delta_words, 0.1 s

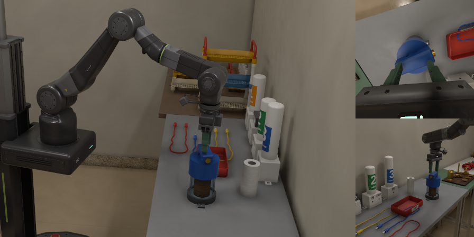R 134 698 1482, 0 100 -1, 20 1 98, 58. Camera 1743, 2 38 92, 100 -6 0

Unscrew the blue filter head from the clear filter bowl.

R right 0 cw 27
